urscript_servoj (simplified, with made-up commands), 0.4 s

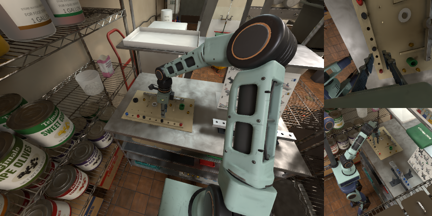R joints 0 40 41 101 -33 52 -35, 463 254 103, 0 0 -100, 100 1 0, 34. Torso joints 424. Base. Camera -4 154 678, 65 16 -75, 24 -97 0
servoj([-0.0046, 0.7020, 0.7163, 1.7562, -0.5712, 0.9050, -0.6084])
rq_move(193)
set_torso([0.424])
set_base([0.000, 0.000, 0.0000])

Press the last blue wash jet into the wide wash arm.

servoj([-0.2436, 0.8210, 0.6803, 1.5388, -0.5830, 0.9884, -0.4852])
